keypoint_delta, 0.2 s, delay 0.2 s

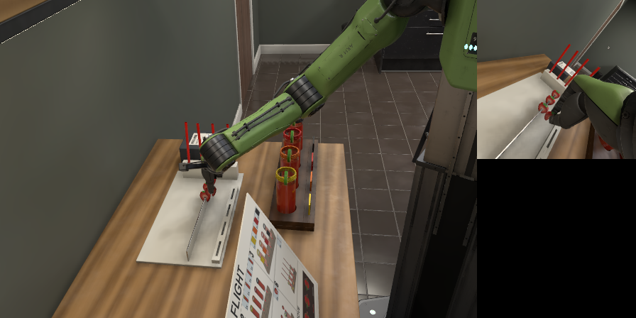R -117 695 939, -7 99 10, -13 -11 99, 0, tips 15 35 125, 17 51 125, 6 44 67, -10 41 59. Base. Camera 1644, -3 55 84, 100 6 0

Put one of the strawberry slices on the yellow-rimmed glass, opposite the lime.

R541476501497501495482499500t501509498i501496498m500501499r500501499 B500500500
